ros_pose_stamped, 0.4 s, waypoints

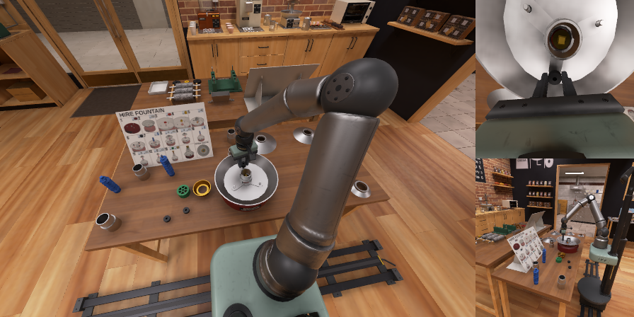R 458 38 112, -1 0 -100, -25 97 0, 27. Base. Camera 8 138 710, 63 -10 -77, -16 -99 0
pose: {position: {x: 0.4577, y: 0.0382, z: 0.1115}, orientation: {x: 0.124, y: -0.992, z: -0.001, w: 0.003}}
gripper: {position: 0.0266}
base: {forward: 0.0000, left: 0.0000, turn_left: 0.000}

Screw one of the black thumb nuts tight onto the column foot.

pose: {position: {x: 0.4578, y: 0.0380, z: 0.0994}, orientation: {x: 0.124, y: -0.992, z: -0.002, w: 0.005}}
gripper: {position: 0.0002}
